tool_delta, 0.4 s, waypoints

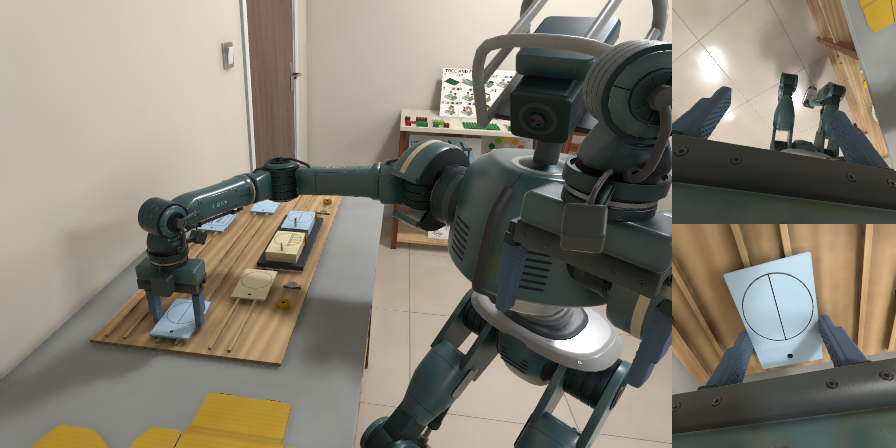R -287 530 678, 0 100 -1, 99 0 -13, 73. L 212 252 314, 0 100 0, -61 0 79, 110. Base. Camera 560, 1 43 90, 100 -2 0

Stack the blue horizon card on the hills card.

R539514454500500500490 L500500500 B500500500
